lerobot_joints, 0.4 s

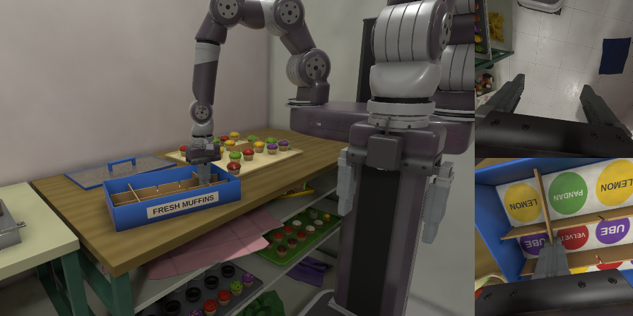R joints 36 29 44 97 -1 9 72, 320 -376 33, 0 0 -100, 96 -28 0, 2. L joints -2 32 12 101 0 36 2, 466 175 172, 0 0 -100, 0 100 0, 94. Torso joints 745. Base. Camera 849 275 358, -69 -66 -28, -69 72 -2
{"right_j1.pos": 35.7, "right_j2.pos": 29.5, "right_j3.pos": 44.3, "right_j4.pos": 96.9, "right_j5.pos": -1.4, "right_j6.pos": 9.3, "right_j7.pos": 72.1, "right_grip.pos": 2, "left_j1.pos": -1.9, "left_j2.pos": 31.8, "left_j3.pos": 11.7, "left_j4.pos": 100.5, "left_j5.pos": -0.1, "left_j6.pos": 36.0, "left_j7.pos": 2.0, "left_grip.pos": 100, "t1.pos": 745.5, "forward.pos": 0.0, "left.pos": 0.0, "turn_left.pos": 0.0}

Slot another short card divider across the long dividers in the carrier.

{"right_j1.pos": 35.7, "right_j2.pos": 29.5, "right_j3.pos": 44.2, "right_j4.pos": 96.9, "right_j5.pos": -1.4, "right_j6.pos": 9.4, "right_j7.pos": 72.1, "right_grip.pos": 45, "left_j1.pos": -1.9, "left_j2.pos": 31.8, "left_j3.pos": 11.7, "left_j4.pos": 100.5, "left_j5.pos": -0.1, "left_j6.pos": 36.0, "left_j7.pos": 2.0, "left_grip.pos": 100, "t1.pos": 745.5, "forward.pos": 0.0, "left.pos": 0.1, "turn_left.pos": 0.0}
